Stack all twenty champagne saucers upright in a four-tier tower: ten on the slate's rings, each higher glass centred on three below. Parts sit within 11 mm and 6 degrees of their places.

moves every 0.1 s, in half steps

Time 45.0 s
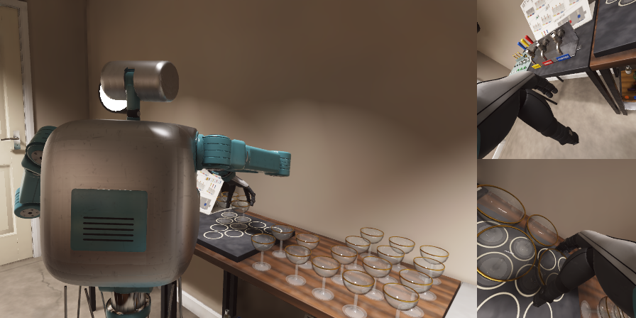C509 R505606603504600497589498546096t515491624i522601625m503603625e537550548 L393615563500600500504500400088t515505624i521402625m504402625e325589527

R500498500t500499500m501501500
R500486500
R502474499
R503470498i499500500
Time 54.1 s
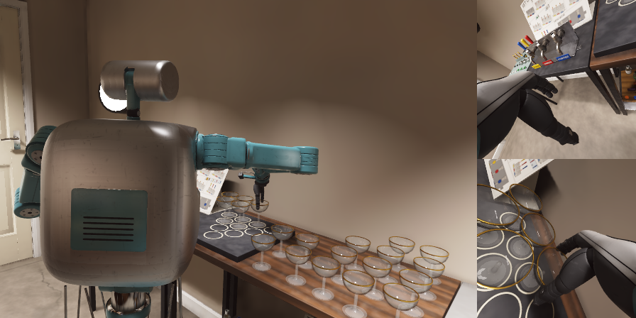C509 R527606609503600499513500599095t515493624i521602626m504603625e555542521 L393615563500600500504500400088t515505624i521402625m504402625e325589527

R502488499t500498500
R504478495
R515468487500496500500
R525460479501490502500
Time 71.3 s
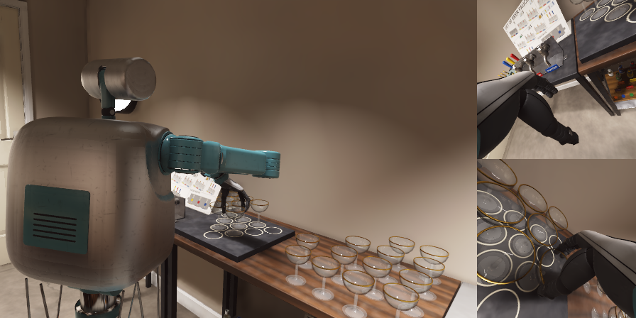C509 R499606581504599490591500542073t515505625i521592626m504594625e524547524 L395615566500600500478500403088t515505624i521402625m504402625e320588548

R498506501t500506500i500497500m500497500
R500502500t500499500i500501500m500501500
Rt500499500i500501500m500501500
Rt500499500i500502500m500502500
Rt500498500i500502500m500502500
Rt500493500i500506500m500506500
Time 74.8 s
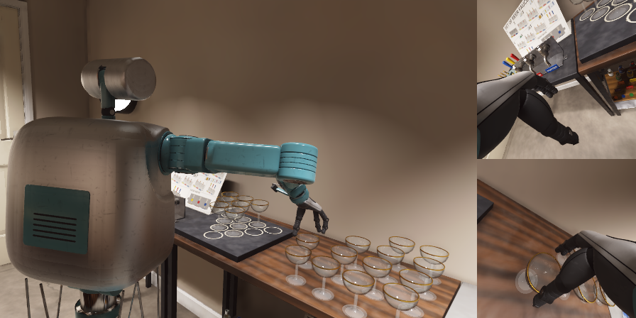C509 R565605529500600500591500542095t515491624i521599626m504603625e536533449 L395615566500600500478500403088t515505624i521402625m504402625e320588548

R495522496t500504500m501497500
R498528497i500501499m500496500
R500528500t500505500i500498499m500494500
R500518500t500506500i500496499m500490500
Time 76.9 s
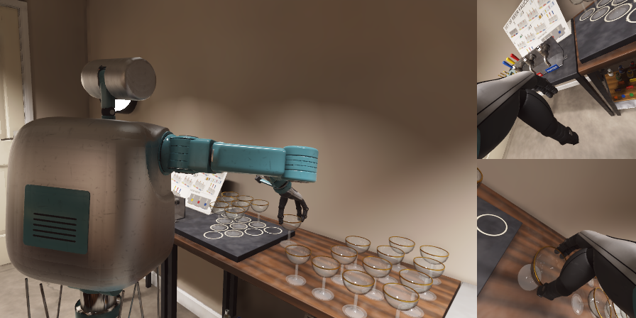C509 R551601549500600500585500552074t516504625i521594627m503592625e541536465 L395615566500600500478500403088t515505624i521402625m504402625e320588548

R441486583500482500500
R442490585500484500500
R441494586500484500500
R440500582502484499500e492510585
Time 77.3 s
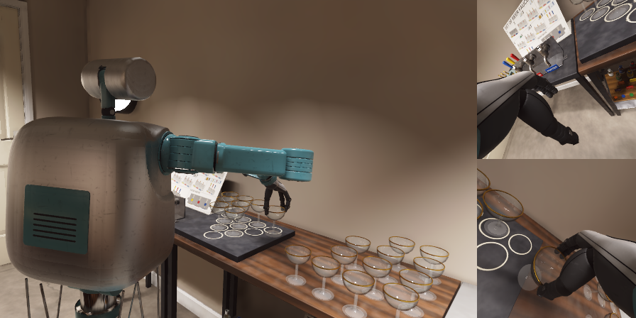C509 R538599567500600499578500562074t516504625i521594627m503592625e541539483 L395615566500600500478500403088t515505624i521402625m504402625e320588548

R442506576502486499500e490506579
R449510565503490501500t499526498m501488499
R459514553501494502500
R471514535500496500500
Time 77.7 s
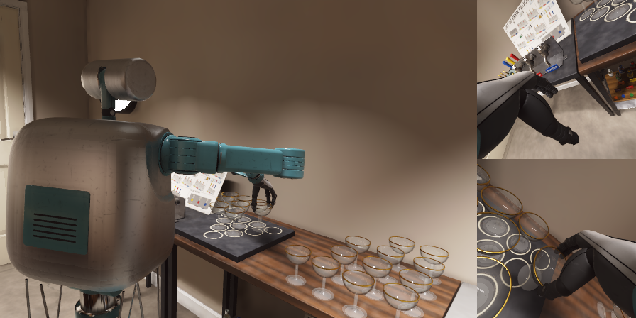C509 R527601581500600500573500568074t515504625i521594627m504592625e538541498 L395615566500600500478500403088t515505624i521402625m504402625e320589549

R481510520
R491506508
R497502502
hold
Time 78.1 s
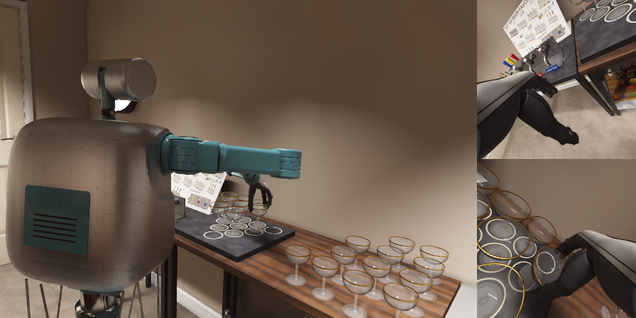C509 R524603584500600500573500569074t514504624i521594627m504592625e537542501 L395615566500600500478500403088t515505624i521402625m504402625e320589548

hold
R494506506498500501500
R489512513496500500500
R489516513
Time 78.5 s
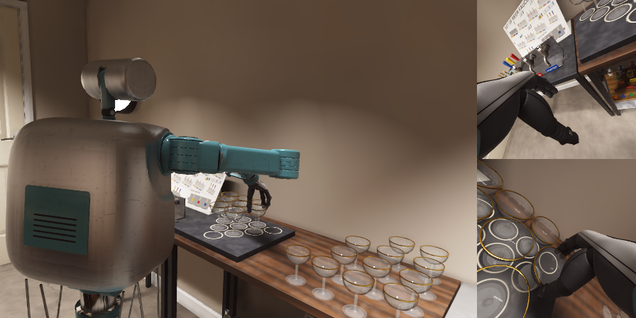C509 R523604586500600498573501569074t514504624i521594627m504592625e536543503 L395615566500600500478500403088t515505624i521402625m504402625e320589548

R494514506t501519500i499490501m501491500
R498508501499500498500t500506500i500497500m500497500
R500504500t500499500i500501500m500501500
R500502500500500500500t500499500i500502500
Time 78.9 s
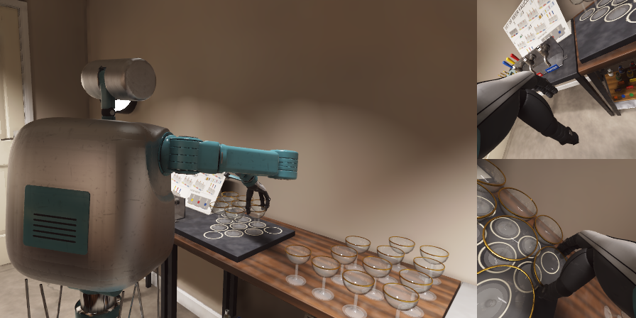C509 R522606586501600498573501569077t514502624i521596626m504593625e536543505 L395615566500600500478500403088t515505624i521402625m504402625e320589548

Rt500499500m500502500
Rt500499500i500502500m500503500
Rt500494500i500505499m500506500
Rt500489499i500507498m500507500
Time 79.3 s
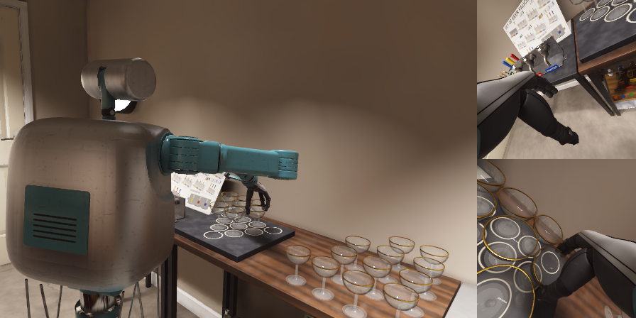C509 R522606586500600498573501569087t514497624i521600626m504598625e536544505 L395615566500600500478500403088t515505624i521402625m504402625e320589548

Rt500492500
Rt501497500i500504499
R502500499t501499500m501502500
R506496490
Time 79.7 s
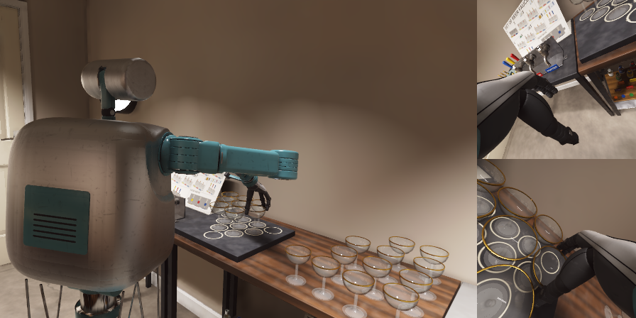C509 R522606586500600498573501569096t515492624i521605624m504602625e536544505 L395615566500600500478500403088t515505624i521402625m504402625e320589548

R512490477i500499501m500502500
R519488457i500498501
R526492435500498500500
R529496417500494500500
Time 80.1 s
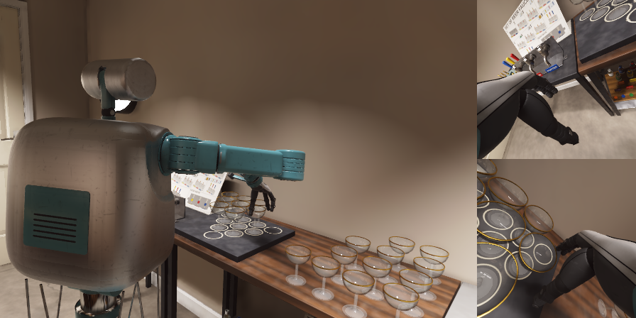C509 R527604575501600498572501570096t515491624i521603625m504603625e539542495 L395615566500600500478500403088t515505624i521402625m504402625e320589548

R532496406501494502500
R535498402501494502500
R534500401500492500500
R532500402500490500500
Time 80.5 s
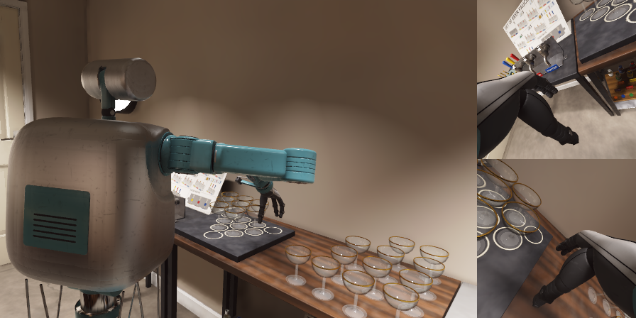C509 R534604554501600499568500574096t515491624i521603625m504603625e541538472 L395615566500600500478500403088t515505624i521402625m504402625e320589548

R532500402501492502500
R532502402501492502500
R532504402500492500500e463474390
R534504401500492500500
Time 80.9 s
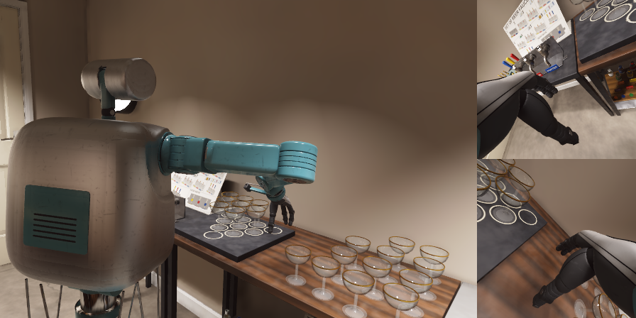C509 R541604533500600500563500578096t515491624i521603625m504604625e536532448 L395615566500600500478500403088t515505624i521402625m504402625e320589548

R532502402501492502500
R531504400498492501500
R531504404498494501500
R529504413500496500500
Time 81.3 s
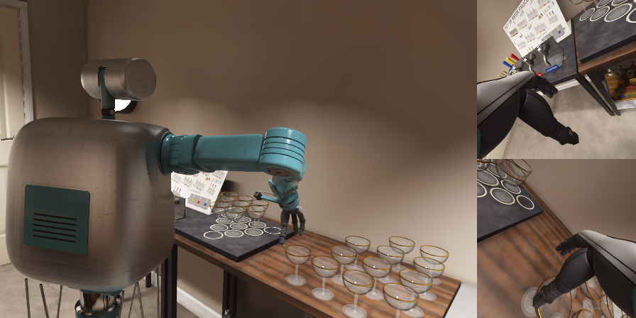C509 R548605513500600500559500581096t515491624i521603625m504604625e525524430 L395615566500600500478500403088t515505624i521402625m504402625e320588548

R527502425500496500500
R518502446
R513502465
R505502484e492496493
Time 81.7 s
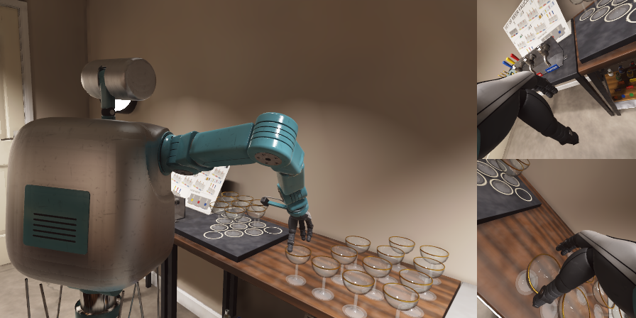C509 R552605502500600500557500582096t515491624i521603625m504604625e519517426 L395615566500600500478500403088t515505624i521402625m504402625e320588548

R502500495
hold
hold
R498512501t500502500i500499500
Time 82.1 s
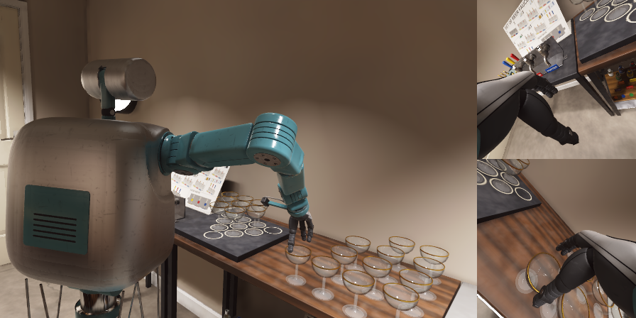C509 R552605502500600500558500582096t515491624i521603625m504604625e518517425 L395615566500600500478500403088t515505624i521402625m504402625e320589548

R496524500t500504500i500497500m500497500
R497528502t500504501i500498501m500499500
R498528501t500511502i500493501m500495500
R500520500t500505500i500495500
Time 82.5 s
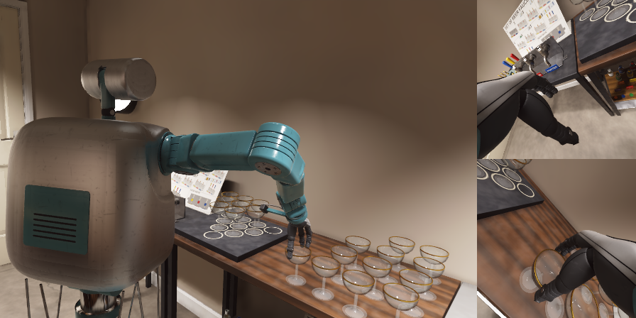C509 R551611502500600500558500582085t515499625i521597626m504600625e519522425 L395615566500600500478500403088t515505624i521402625m504402625e320589548

R500510500t500509499i500491499m500491500
Rt500497500i500499500m500499500
Rt500507501i500497501m500498500
Rt500519501i500490502m500495500
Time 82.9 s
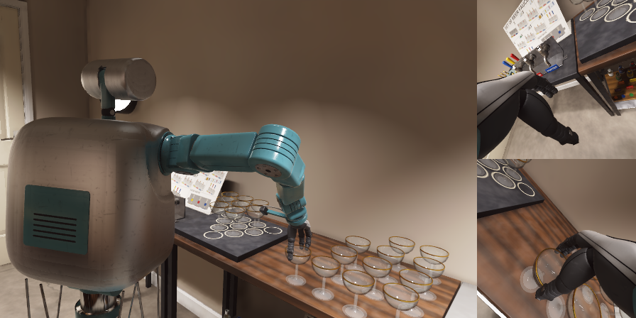C509 R551612502500600500558500582079t515501625i521594626m504596625e520523425 L395615566500600500478500403088t515505624i521402625m504402625e320589548

Rt501525500i499486501m500493500
Ri499485501m500493500
Rt501523499i499482500m500490500
hold
